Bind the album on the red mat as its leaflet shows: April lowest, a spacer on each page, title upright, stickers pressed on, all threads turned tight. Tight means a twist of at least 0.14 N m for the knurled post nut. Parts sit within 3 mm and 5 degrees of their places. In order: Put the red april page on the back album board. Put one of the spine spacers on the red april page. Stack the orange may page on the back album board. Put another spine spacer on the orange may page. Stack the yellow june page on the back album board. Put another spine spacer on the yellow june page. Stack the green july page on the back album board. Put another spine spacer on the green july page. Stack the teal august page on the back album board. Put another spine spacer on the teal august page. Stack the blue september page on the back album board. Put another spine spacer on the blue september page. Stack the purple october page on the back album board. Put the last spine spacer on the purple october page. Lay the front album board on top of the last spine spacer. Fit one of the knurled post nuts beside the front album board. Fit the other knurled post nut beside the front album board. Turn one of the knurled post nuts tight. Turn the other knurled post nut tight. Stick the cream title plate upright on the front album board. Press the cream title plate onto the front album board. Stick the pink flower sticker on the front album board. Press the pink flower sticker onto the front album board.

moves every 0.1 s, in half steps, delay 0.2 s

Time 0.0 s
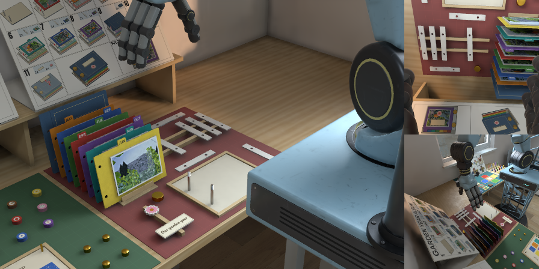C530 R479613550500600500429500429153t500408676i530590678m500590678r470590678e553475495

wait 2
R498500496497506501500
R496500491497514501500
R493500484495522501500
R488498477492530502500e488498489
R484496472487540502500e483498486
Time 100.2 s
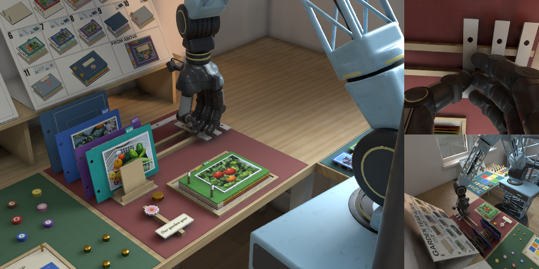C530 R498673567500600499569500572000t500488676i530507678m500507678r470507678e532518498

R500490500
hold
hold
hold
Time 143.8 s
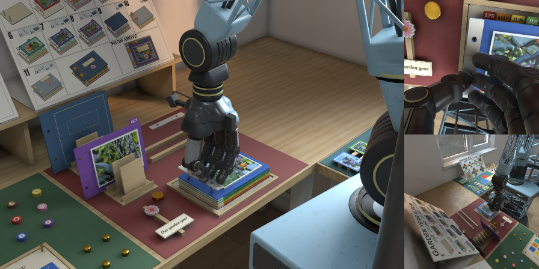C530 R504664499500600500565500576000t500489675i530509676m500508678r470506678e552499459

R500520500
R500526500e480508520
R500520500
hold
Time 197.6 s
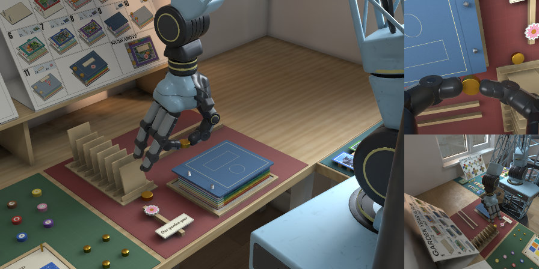C530 R492661513500600499418500442020t500477657i530606672m500520659r470595677e549502472

R500516496
hold
hold
hold
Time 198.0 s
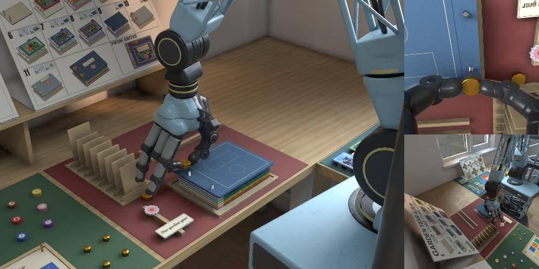C530 R492668511500600500421500439020t500477657i530606672m500520659r470595677e545503474

R505500493
R508500488
R508502486
R509504489
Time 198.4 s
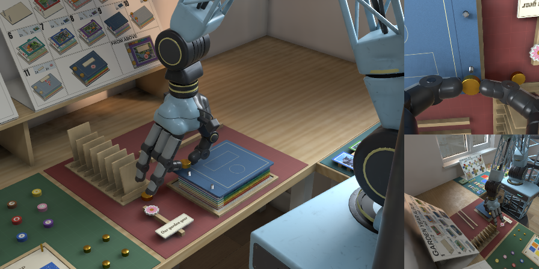C530 R492668510500600500421500439020t500477657i530606672m500520659r470595677e546503474

R507506494
R503506497
R499506502
R497506501
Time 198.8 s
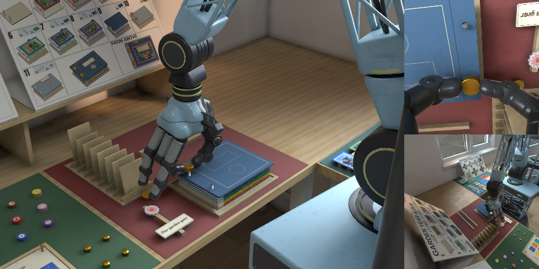C530 R493668508500600500421500439020t500477657i530606672m500520659r470595677e546503473

R499506502
R500506500
hold
hold
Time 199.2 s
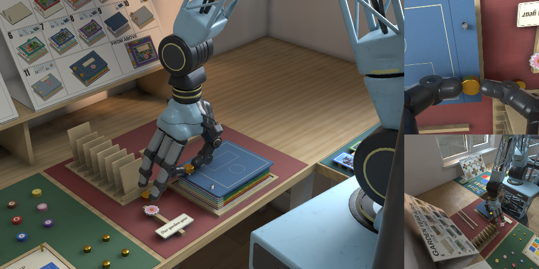C530 R493670508500600500421500439020t500477657i530606672m500520659r470595677e545503474

Rt500504499
Rt500502500i500501499m500496499
Rt500499500i500501500m500499500
Rm500501500
Ri500501499
R500502500t500499500m500501500
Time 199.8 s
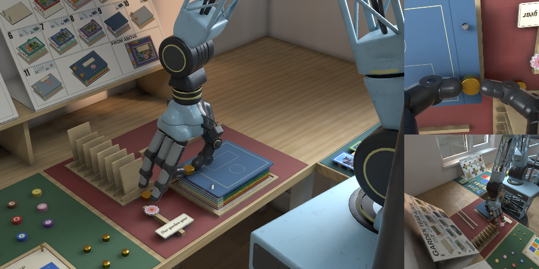C530 R493670508500600500421500439021t500476657i530605672m500520660r470595677e545504474

Rt500498500m500502500
Rt500494501i500503498m500506500r500504498
Rt500492501i500511493m500507500r500517491
Rt500494500i500514490r500520488
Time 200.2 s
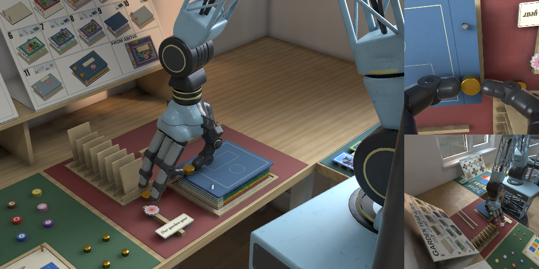C530 R493670508500600500421500439025t500474657i530605672m500522660r470595677e545504474

Rt500498500i500513490r500520487
Ri500509492r500513490
Ri500506495r500510492
R500488500i500504496r500507494
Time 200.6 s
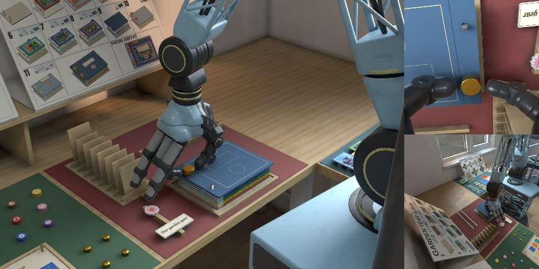C530 R493670508500600500421500439037t500469657i530620661m500528660r470617663e545504474

R500470500
R500456500
R500454500i500505496
R500466500i500505496
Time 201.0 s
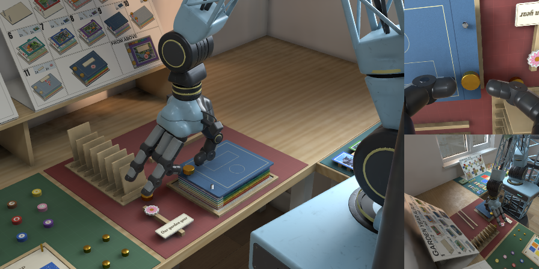C530 R493665508500600500421500439036t500469658i530620661m500529660r470624657e549502471

R500484500
hold
R500500500
hold
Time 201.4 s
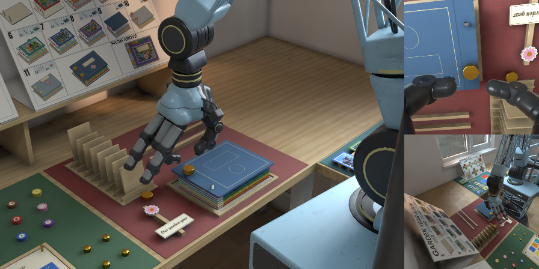C530 R493661508500600500421500439036t500469658i530624657m500529660r470624657e552500469

hold
hold
Rt500497504m500503504
Rt500483515m500517514
Rt500460521m500540520
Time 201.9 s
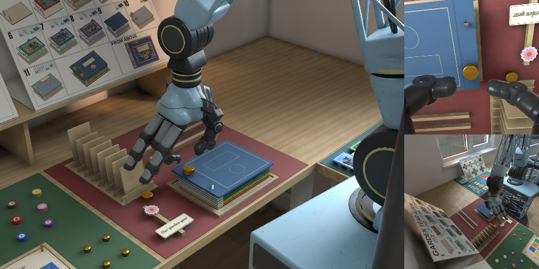C530 R493661508500600500421500439038t500469658i530624657m500529661r470624657e552500469

Rt500449515m500551514
Rt500458506m500543504
Rm500525498
Rt500486497
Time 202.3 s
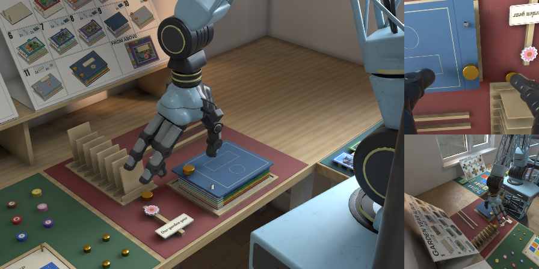C530 R493661508500600500421500439136t500421679i530624657m500580680r470624657e552500469

hold
Rm500500499
R498494499t500502499m500496500
R496484498t500507500m500493500
